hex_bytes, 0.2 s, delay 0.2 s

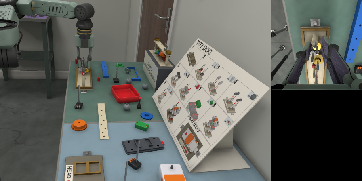R -203 455 1098, 0 100 0, 98 0 18, 26. Base. Camera 497, 5 46 89, 100 -10 0

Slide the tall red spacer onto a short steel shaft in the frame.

800802701800800800C8E800800800
